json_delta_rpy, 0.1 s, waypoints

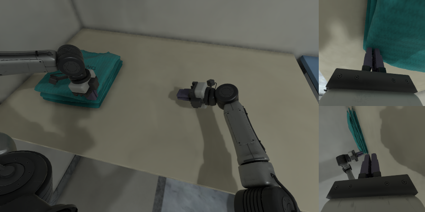R 530 287 60, -37 85 -38, 15 -34 -93, 4. L 249 523 60, 0 1 -100, 76 65 0, 6. Base. Head 49 54. Camera 208 55 518, 38 44 -81, 75 -66 0

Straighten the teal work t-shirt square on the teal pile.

{"right": {"position": {"x": 0.3, "y": -0.9, "z": 0.5}, "rotation": {"roll": -0.1, "pitch": 0.0, "yaw": -0.1}, "grip": 0.07}, "left": {"position": {"x": 2.1, "y": -0.8, "z": 19.5}, "rotation": {"roll": -0.8, "pitch": -0.4, "yaw": -0.2}, "grip": 0.11}, "head": {"pan": -0.5, "tilt": 0.2}}
